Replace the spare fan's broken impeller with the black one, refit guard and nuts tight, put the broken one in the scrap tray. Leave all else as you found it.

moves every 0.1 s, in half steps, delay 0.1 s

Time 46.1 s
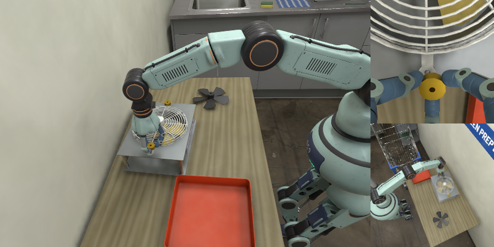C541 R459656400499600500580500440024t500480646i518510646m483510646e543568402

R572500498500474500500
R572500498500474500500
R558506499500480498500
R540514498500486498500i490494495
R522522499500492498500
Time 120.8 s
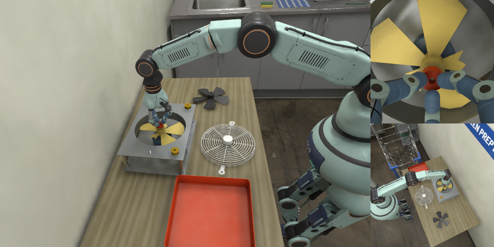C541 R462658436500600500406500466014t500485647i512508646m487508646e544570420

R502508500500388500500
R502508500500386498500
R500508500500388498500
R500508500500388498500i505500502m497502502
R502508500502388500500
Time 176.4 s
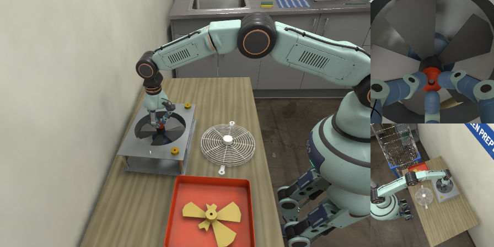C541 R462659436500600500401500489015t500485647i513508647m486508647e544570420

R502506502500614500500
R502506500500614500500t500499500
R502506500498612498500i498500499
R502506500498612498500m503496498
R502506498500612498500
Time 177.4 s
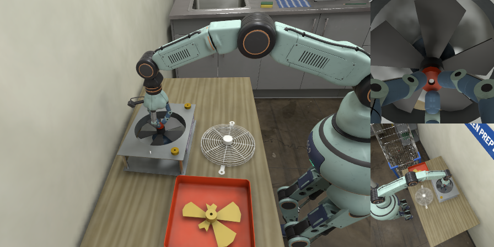C541 R462659436499600500530500596016t500484646i514507646m487509646e544570420

R500512498500612498500
R498514498500612498500i497501500m501494499
R498514498500612498500i495502500m501494499
R500514498498598500500t500499501m501493499
R500514498498574500500
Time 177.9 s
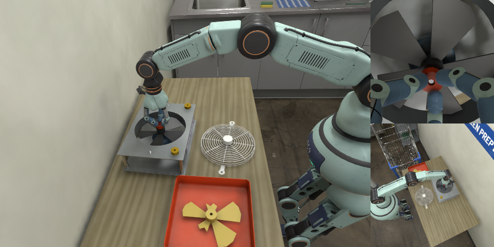C541 R462659437500600500597500526015t500486646i515504646m488511647e544571420

R498514498500544498500
R498514498500518498500t500499501i494505500m500490499
Ri494506500m500490499
Ri494507499m500489498
R498512500t500498500
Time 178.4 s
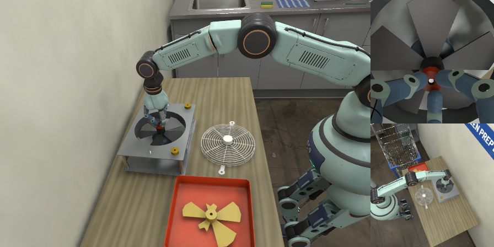C541 R462659436500600500600500499014t500485647i513507647m488510647e544570420

R498504500i495505499m499489498
R498494500500496500500m499489498
R498490500500474500500t500499501
R498490500500446500500t500501500i498501499m502494498
R500496500500418500500i503496501m501505501
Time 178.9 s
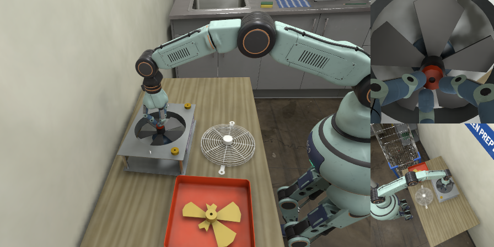C541 R462658436500600500598500520014t500484647i508512646m486499645e544570420

R500498500500398500500i505496501m501508502
R500498500500390500500i504496501m500508502
R500498500500392502500m500504500
R500500500500390502500i501499500
R500500500500390500500m500501500
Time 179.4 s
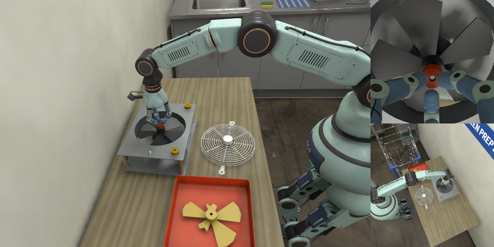C541 R462657436500600500545500589014t500485647i513508647m487507647e544569420

R500502500500390500500
R500502500500390500500
R500502500500390500500
R500504500500392500500
R500504500500406500500
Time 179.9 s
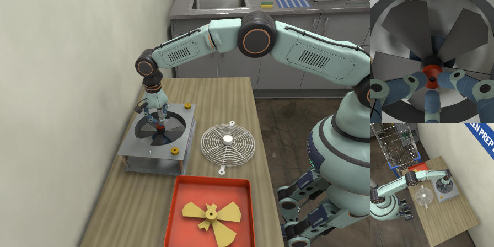C541 R462658436500600500446500584014t500485647i513507647m487508647e544569420

R500506500500430500500
R500514500500460500500
R500520500500490500500
R502518500500520500500
R502516498500544498500i500501500
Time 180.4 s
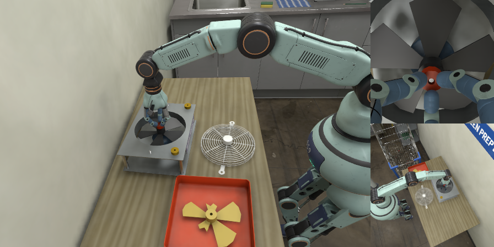C541 R462659436499600500417499556014t500485647i513506646m487507646e544570420

R502516498498572498500
R502516500498594498500i499503501
R502516500498604498500m498499501
R502516498498606498500i499505502m496498502
R502516500498606498500i499506502
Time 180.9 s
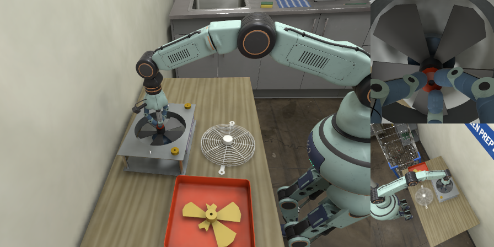C541 R462659436499600500479500598013t500485647i514502645m490510645e544570420

R504514500500606498500i500507502m494497503
R504514498500606498500i501509503m493497503
R502514498498608498500i501510503m492497503
R502514500498608498500i501510503m491497503
R502514498498604498500i502510503m490497504
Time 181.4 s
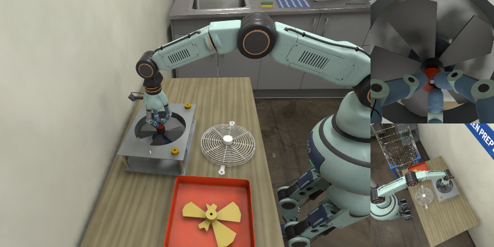C541 R462659437499600500576500565011t500485647i511506645m491508645e544570420

R502514496498584498500i503509503m489497504
R504516498498562498500i503510503
R504516498500536498500i503510503m489497503
Rm488497503
Rm488498504
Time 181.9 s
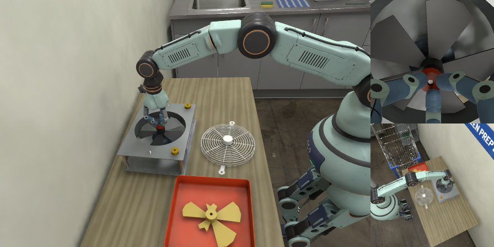C541 R462659437500600500597500524012t500485647i511508646m490508646e544570420

Ri505509504m487498504
R500516494498506500500
R500516494498530500500i506508504m486497504
R500516496498552498500i506508504m487498504
R500516496498540498500m488500504
Ri506508504
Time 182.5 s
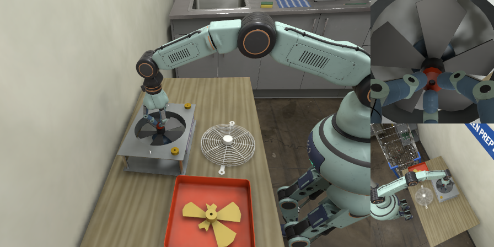C541 R462659437499600500600501505014t500485647i512508646m486505646e544570420

R500516498i500497499m488501504
Ri497493497m488502505
R500514498t500494500i501496497m482506504
R500504498t500480500i513505498m470514503
R500490498t500473499i517509499m463518501
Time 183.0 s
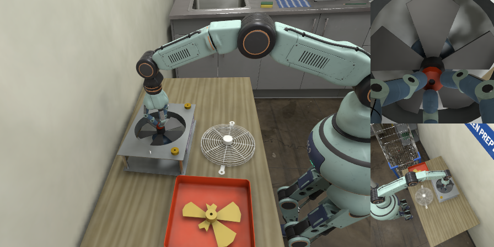C541 R462659436500600499600500499016t500484646i515510647m487505645e544570420

R508474498502492500500t500483500m475515500
R520466499502478500500t500496500i507504500m500504498
R536474498500458500500m511499499
R550486497500442500500m511497499
R566494495500422500500t500501500m507498500
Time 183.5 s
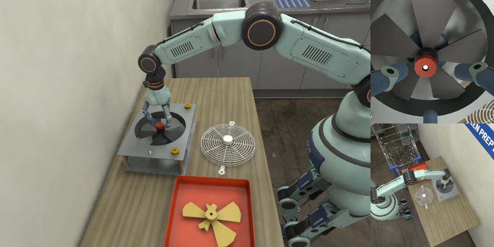C541 R468653436500600500598500522061t500462647i531518646m464520647e549558419

R578500496500408500500t500501500m503499500
R582500494500402500500
R584500494500400498500
R584500494500400498500
R584502494500398498500
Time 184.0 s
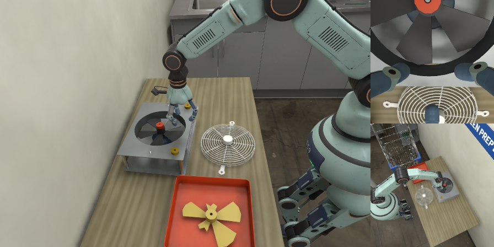C541 R487653434499600500554500584058t500463647i532518646m468518646e559543418

R584500494500398498500
R582502494500398498500
R580502494500400500500
R578506494500400500500
R572512496500398498500
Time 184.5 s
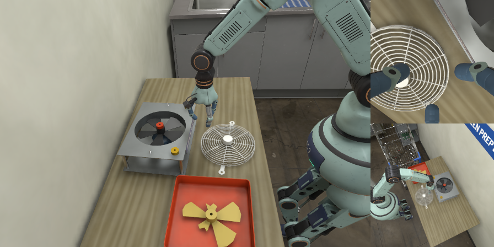C541 R509653432499600500463500593058t500463647i532518646m468518646e572531416

R564518495500398498500
R556526497500398498500
R548534496500400500500
R538544498500400500500
R526550499500406500500
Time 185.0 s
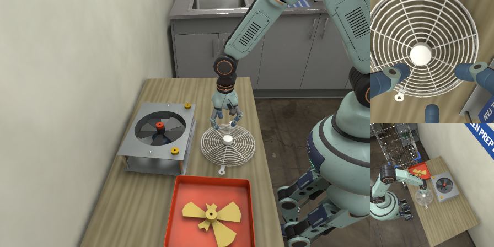C541 R526659431499600500403499523058t500463647i532518646m468518646e577527416

R516550499500420498500
R506542498502438500500
R504530498500458500500
R502520500500476500500
R500510502500488500500
